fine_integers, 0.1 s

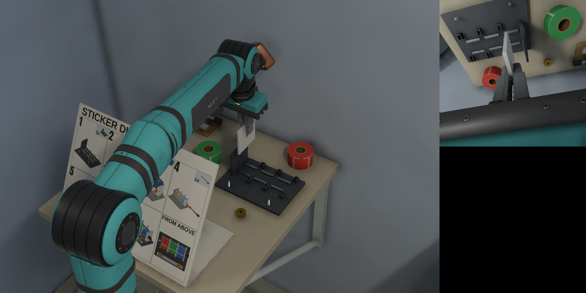R 689 -39 990, 15 -2 -99, 21 98 1, 5. Base. Camera -402 -466 1946, 69 32 -65, 38 -92 -5
68914,-3931,98982,3235,29740,-91,457,0,0,0

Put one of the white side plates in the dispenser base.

68989,-5950,93339,3413,29104,-288,0,9,7,-3
